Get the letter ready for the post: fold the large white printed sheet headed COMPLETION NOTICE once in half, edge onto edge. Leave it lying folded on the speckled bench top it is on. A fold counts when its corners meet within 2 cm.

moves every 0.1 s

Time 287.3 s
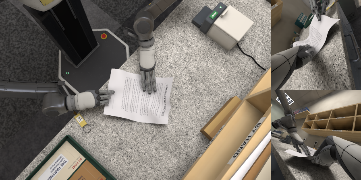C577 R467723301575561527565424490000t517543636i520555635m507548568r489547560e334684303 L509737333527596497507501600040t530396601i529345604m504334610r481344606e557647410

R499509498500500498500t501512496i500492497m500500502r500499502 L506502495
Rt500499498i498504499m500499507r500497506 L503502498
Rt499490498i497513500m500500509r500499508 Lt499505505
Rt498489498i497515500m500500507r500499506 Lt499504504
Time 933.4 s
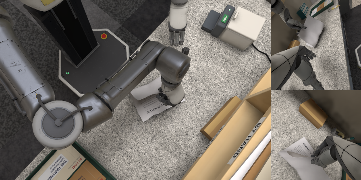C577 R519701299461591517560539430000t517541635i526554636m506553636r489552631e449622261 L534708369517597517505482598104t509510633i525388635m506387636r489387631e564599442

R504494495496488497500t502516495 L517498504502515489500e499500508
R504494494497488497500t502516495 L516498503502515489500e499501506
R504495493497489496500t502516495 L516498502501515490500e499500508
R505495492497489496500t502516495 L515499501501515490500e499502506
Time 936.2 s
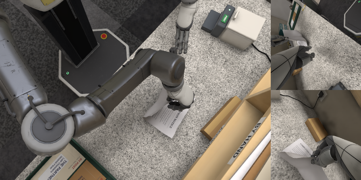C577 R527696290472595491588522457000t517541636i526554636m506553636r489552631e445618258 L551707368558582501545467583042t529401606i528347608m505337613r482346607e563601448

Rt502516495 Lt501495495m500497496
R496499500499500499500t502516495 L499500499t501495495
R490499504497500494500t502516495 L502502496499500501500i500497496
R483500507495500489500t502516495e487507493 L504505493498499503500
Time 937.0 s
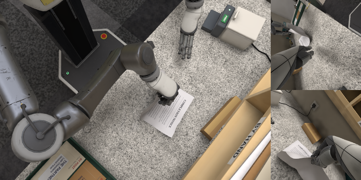C577 R518697294497598478590493456000t517540635i525553635m506552636r489551631e437624254 L555711364553585499544474586038t531395601i528348608m505335610r481343605e563604448

R481502509494500486500t502517495 L506506492498499503500
R481502508493500486500t502517495e490518499 L506506492498498503500
R482504508493500487500t502517495e492520501 L506506491497498503500
R482505508494500488500t502517495e492521502 L505506492497498503500
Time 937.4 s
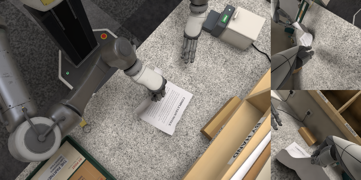C577 R511698297516594470586472458000t517541636i526553635m506552636r489551631e432632254 L558714360548587497544479587038t531395601i528348608m505335610r481343605e564608447

R483506508494500489500t502517495 L505506492497498503500
R483507507494500489500t502517494 L506506492497499503500
R483509507494500488500t502517494 L506506492497499503500
R484511507494500488500t502517494 L506506492497498503500
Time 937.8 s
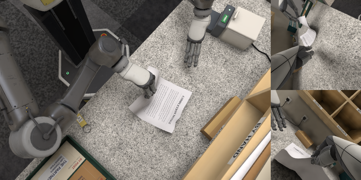C577 R505701300532587462580454461000t517541636i526553635m506552636r489551631e428642255 L561717357544590495542484589038t531395601i528348608m505335610r481343605e564612447

R484513507494500489500t502517495e496523507 L505506492497498503500
R485514507494500489500t502517495e497522508 L506506493497498503500
R485515507494500489500t502517495 L506506492497499503500
R486514507495500490500t502517494e490526510 L505505493498499503500
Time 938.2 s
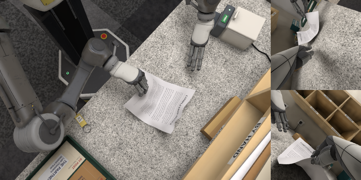C577 R500706303545577455571439466000t517541636i526553635m506552636r489551631e426652258 L564720353540591492541490591038t531395601i528348608m505335610r481343605e564616447

R491508504497500494500t502517494e491518506 L502502496499499502500
Rt502517494
R499500500500500499500t502517495 L499499500
Rt502517495
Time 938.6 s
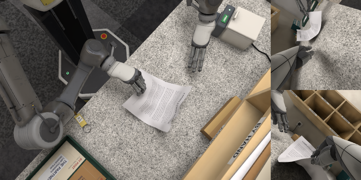C577 R499707303548575454569435467000t517541636i525553635m506552636r489551631e424657260 L564721353539592492540491591038t531395601i528348608m505335610r481343605e564617447

Rt502517495
Rt502517494
Rt502517494
Rt502517494
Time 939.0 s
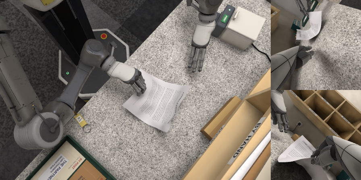C577 R499707303548575454569435467000t517540636i525553635m506552636r489551631e424657260 L564721353539592492540491591038t531395601i528348608m505335610r481343605e564617446

Rt502517495
Rt502517495
Rt502517495
Rt502517494
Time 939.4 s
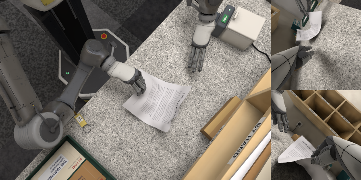C577 R499707303548575454569435467000t517541636i526553635m506552636r489551631e424657260 L564721353539592492540491591038t531395601i528348608m505335610r481343605e564617447

Rt502517494
Rt502517494
Rt502517495
Rt502517495
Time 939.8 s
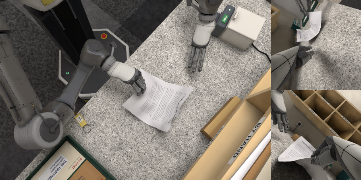C577 R499707303548575454569435467000t517541636i525553635m506552636r489551631e424657260 L564721353539592492540491591038t531395601i528348608m505335610r481343605e564617447

Rt502517495
Rt502517494
Rt502517494
Rt502517494
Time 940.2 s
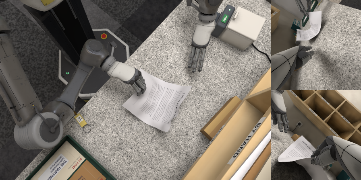C577 R499707303548575454569435467000t517540636i525553635m506552636r489551631e424657260 L564721353539592492540491591038t531395601i528348608m505335610r481343605e564617447

Rt502517495
Rt502517495
Rt502517495
Rt502517494
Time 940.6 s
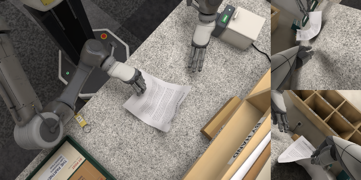C577 R499707303548575454569435467000t517541636i526553635m506552636r489551631e424657260 L564721353539592492540491591038t531395601i528348608m505335610r481343605e564617447

Rt502517494
R498500500t502517494
R495504502499500497500t502517495e492511503
R491509504497500494500t502517495e484522508
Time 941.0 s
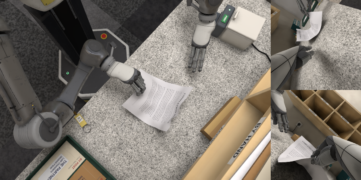C577 R498709304550573453567433467000t517540636i525553635m506552636r489551631e423659260 L564721353539592492540491591038t531395601i528348608m505335610r481343605e564617447

R489512504496500493500t502517495e483524510
R490512504496500492500t502517494e486521510
R491512504497500492500t502517494e488519510
R492512504497500493500t502517494e489518509
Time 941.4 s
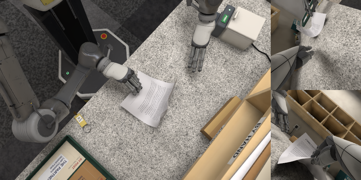C577 R495714305557565450559425471000t517540636i525553635m506552636r489551631e416668265 L564721353539592492540491591038t531395601i528348608m505335610r481343605e564617447

R492511503497500494500t502517495e489516509
R493510503497500495500t502517495e489515508
R493510503498500495500t502517495e489513508
R493510503498500495500t502517494e489513509
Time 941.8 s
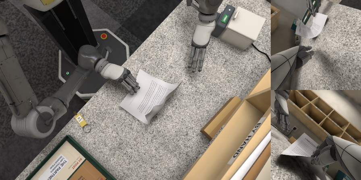C577 R492718306562558447553419474000t517540636i525553635m506552636r489551631e411675268 L564721353539592492540491591038t531395601i528348608m505335610r481343605e564617446

R494509503498500495500t502517494e490512509 L499499500
R495508502498500495500t502517494e491511508
R496505501t502517495e495506504
Rt502517495e498502501
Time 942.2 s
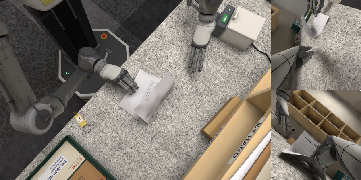C577 R491721307565553446549416476000t517540636i525553635m506552636r489551631e408679272 L564721353539592492540491591038t531395601i528348608m505335610r481343605e564617446

Rt502517495
Rt502517495
Rt502517495
Rt502517494
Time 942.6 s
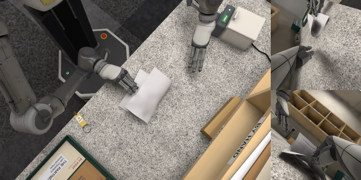C577 R491721307565554446549416476000t517540636i525553635m506552636r489551631e407679272 L564721353539592492540491591038t531395601i528348608m505335610r481343605e564617446

R500499500t502517494
R500499499t502517494
Rt502517495
Rt502517495
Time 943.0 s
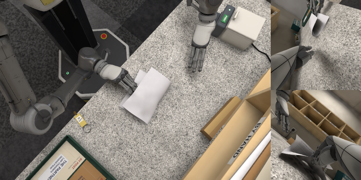C577 R491721307565554446549416476000t517540636i525553635m506552636r489551631e408679271 L564721353539592492540491591038t531395601i528348608m505335610r481343605e564617446

Rt502517495
Rt502517495
Rt502517494
Rt502517494
Rt502517494
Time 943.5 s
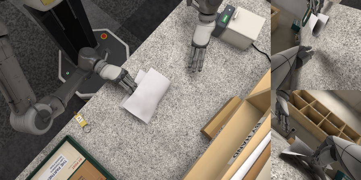C577 R491721307565554446549416476000t517540636i525553635m506552636r489551631e408679271 L564721353539592492540491591038t531395601i528348608m505335610r481343605e564617446

Rt502517495
Rt502517495
R499500500t502516495i498493497m500497498r500501500
R499501500t501508497i499500500m500503499r500506501e496503502
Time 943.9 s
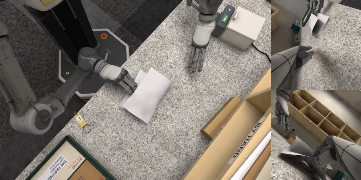C577 R491721307565553446549416476000t517540636i525553635m507553636r489552631e408679271 L564721353539592492540491591038t531395601i528348608m505335610r481343605e564617446

R499502500t500498498i500510500m500511499r500512501e492505503
R498502501t499494499i500513500m500513500r500508499e491505503
R497501501t499492499i500513499m500511500r500509499e493504503
Rt499495500i500506500m500505500r500506500
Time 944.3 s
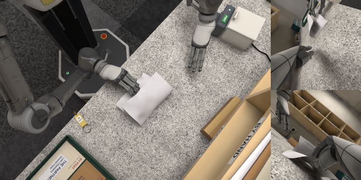C577 R491722307565554446549416476016t516535634i525567635m507567635r489564631e404681273 L564721353539592492540491591038t531395601i528348608m505335610r481343605e564617446

R497500501t500499500
R494499503500500501500e493502501
R490498505501500502500e487504502
R488497506501500502500e485504502
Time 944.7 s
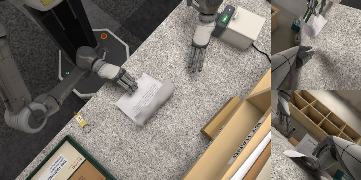C577 R488721308564555446551418475016t516535634i525567635m507567635r489567631e401682273 L564721353539592492540491591038t531395601i528348608m505335610r481343605e564617446

R487497506501500502500t499497500i500503500m500503500r500504500e486503501
R486496506501500503500t499496500i500504500m500504500
R485494506503500505500
R484489507504500508500
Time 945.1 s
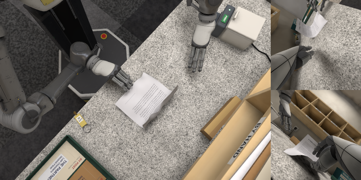C577 R483720311560561448556422472024t515531634i525571635m507571635r489571632e395683273 L564721353539592492540491591038t531395601i528348608m505335610r481343605e564617446

R483484508505500511500
R481480509505500512500
R483482508505500509500
R490490504e492499499
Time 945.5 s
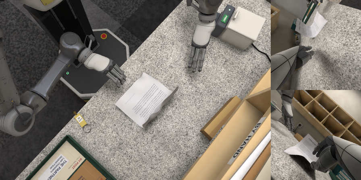C577 R475713314550573453567433467024t515531634i525571635m507571635r489571632e391681271 L564721353539592492540491591038t531395601i528348608m505335610r481343605e564617446

Re496501501
hold
hold
hold
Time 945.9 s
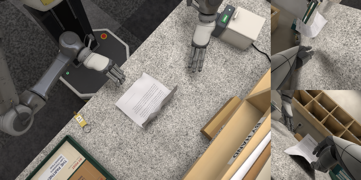C577 R475713314550573453566433467024t515531634i525571635m507571635r489571632e390682272 L564721352539592492540491591038t531395601i528348608m505335610r481343605e564617446

hold
R499500501
hold
R499500501
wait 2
L498499487499500500500
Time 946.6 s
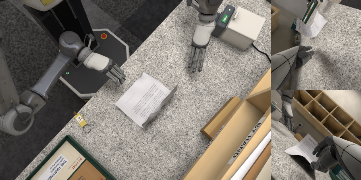C577 R475713315550573453566433467024t515531634i525571635m507571635r489571632e390682272 L564721353539592492540491591038t531395601i528348608m505335610r481343605e564617446

L497498475498500501500
L496498469497500501500
L495498469497500501500
L494498470497500500500
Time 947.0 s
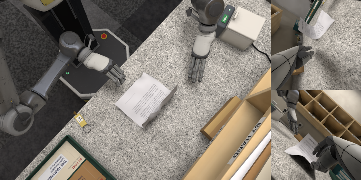C577 R475713314550573453566433467024t515531634i525571635m507571635r489571632e390682272 L563721339537592489540495591038t531395601i528348608m505335610r481343605e565621438

L493497471497500500500
L490499473497500501500
L488499474497501501500
L487500474496502502500
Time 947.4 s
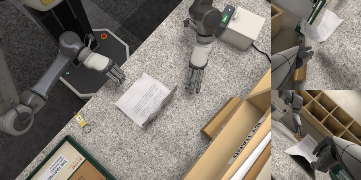C577 R475713315550573453566433467024t515531634i525571635m507571635r489571632e390682272 L559720327536592485541499591038t531395601i528348608m505335610r481343605e565625430

L486501475495503503500
L484503474495504504500
L483504474495505504500
L483505474495505504500
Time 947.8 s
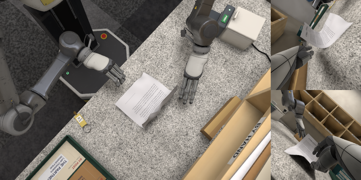C577 R475713315550573453566433467024t515531634i525571635m507571635r489571632e390682272 L553722315529593477546508588038t531395601i528348608m505335610r481343605e563631423

L483506476495504504500
L483505478494504504500
L484503480494505504500
R499499501 L485502484495505503500
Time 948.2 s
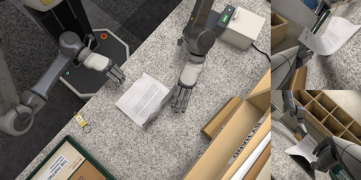C577 R475713314550573453566433467024t515531634i525571635m507571635r489571632e390682272 L546724306522592468551517584038t531395601i528348608m505335610r481343605e561640419

L486501488496505502500
L485499492496505501500
L484499496496504501500
L484500501497503501500
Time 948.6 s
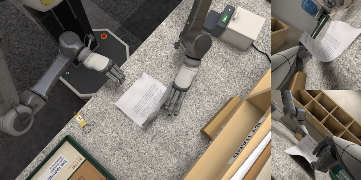C577 R475713314550573453566433467024t515531634i525571635m507571635r489571632e390682272 L540725302518591462556522580038t531395601i528348608m505335610r481343605e559645417

L487499505498503500500
L488499509
L486499510500502500500
L485499510
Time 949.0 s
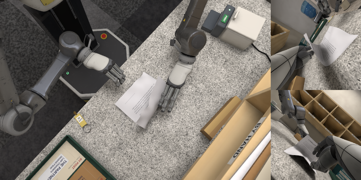C577 R475713315550573453566433467024t515531634i525571635m507571635r489571632e390682272 L534724305517590460559523578038t531395601i528348608m505335610r481343605e558647420

L486499511500502500500
L487500511
L487500511500501499500
L487501510
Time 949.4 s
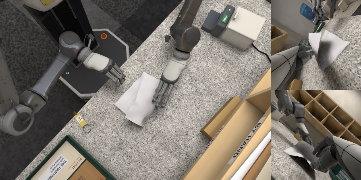C577 R475713315550573453566433467024t515531634i525571635m507571635r489571632e390682272 L529725310517590460560523577038t531395601i528348608m505335610r481343605e558648424

L487503509499501499500
L488504509499500499500
L489504509499500498500
L490504508
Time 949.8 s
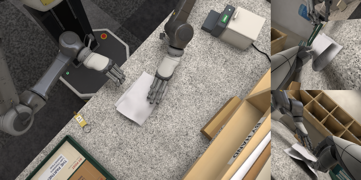C577 R475713315550573453566433467024t515531634i525571635m507571635r489571632e390682272 L524727313519589459561522576038t531395601i528348608m505335610r481343605e556652427

L491504507499501499500
L491505506
L492505505499501500500
L493505505500501500500
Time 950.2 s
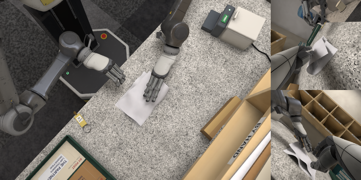C577 R475713314550573453566433467024t515531634i525571635m507571635r489571632e390682272 L521729315519589458562523575038t531395601i528348608m505335610r481343605e555656430

L494504505500501500500
hold
L498500501
hold
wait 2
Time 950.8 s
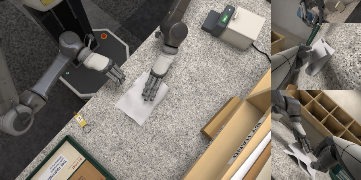C577 R475713314550573453566433467024t515531634i525571635m507571635r489571632e390682272 L520730316518589458562523575038t531395601i528348608m505335610r481343605e554657430

L499496501501500499500
L499493502502500498500
L500491502502500498500e508483492
L501491503502499499500
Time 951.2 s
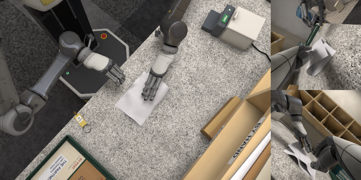C577 R475713314550573453566433467024t515531634i525571635m507571635r489571632e390682272 L520728316520589460563520575038t531395601i528348608m505335610r481343605e556653429

L502491504502499499500
L501491505503500499500
L502491505502500498500
L502491505502499498500
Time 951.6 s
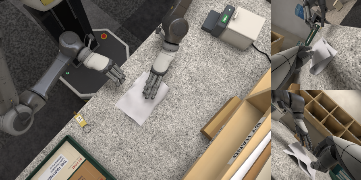C577 R475713315550573453566433467024t515531634i525571635m507571635r489571632e390682272 L521724318522590463562517576038t531395601i528348608m505335610r481343605e559647428

L503492506503499498500
L504492507504499497500
L505493510504499497500
L507492512503499497500
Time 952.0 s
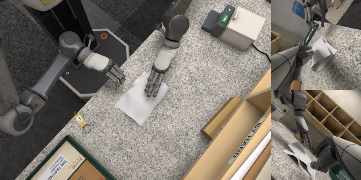C577 R475713314550573453566433467024t515531634i525571635m507571635r489571632e390682272 L523722321526591467562510578038t531395601i528348608m505335610r481343605e561640427

L510492515503499497500
L511493518504499497500
L513493519504499497500
L513493520504499498500
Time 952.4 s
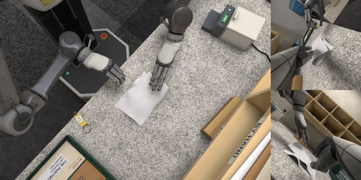C577 R475713315550573453566433467024t515531634i525571635m507571635r489571632e390682272 L527719327530591471561505579038t531395601i528348608m505335610r481343605e563632430

L515493522504498497500
L516494525504498497500
L517494526503499497500
L516495525503499497500
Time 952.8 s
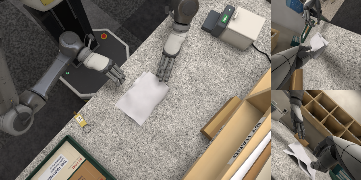C577 R475713314550573453566433467024t515531634i525571635m507571635r489571632e390682272 L535716339534591477559498581038t531395601i528348608m505335610r481343605e564624438

L510496516
hold
L500499500501500500500
hold
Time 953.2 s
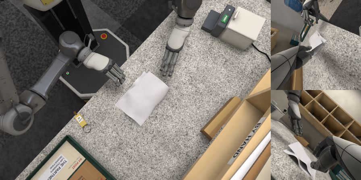C577 R475713315550573453566433467024t515531634i525571635m507571635r489571632e390682272 L538715343536591479559495581038t531395601i528348608m505335610r481343605e564621440

hold
R508492500505501505500t500499500i500501500m500501500r500502500 L501501502
R516485500511502510500t499495500i500505500m500505500r500505500 L504502504500501499500
R521483500514503511500t499492500i500508500m500508500r500508500 L506503504500502499500
